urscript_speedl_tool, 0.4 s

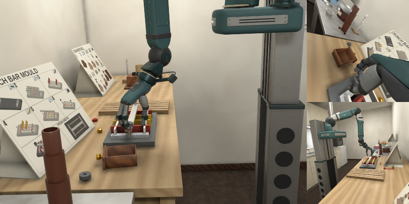R -75 331 968, 0 100 0, -86 0 -50, 40, tips 15 19 124, 24 74 125, 7 74 126. Base. Camera 412, -1 26 97, 100 5 0

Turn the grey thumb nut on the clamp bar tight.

speedl(in_tool([-0.059, 0.008, 0.000, -0.01, 0.00, 0.13]), a=5)
rq_move(150)
set_thumb([0.000, 0.000, 0.000])
set_index([0.000, 0.000, 0.000])
set_middle([0.000, 0.000, 0.000])
set_base([0.000, 0.000, 0.000])
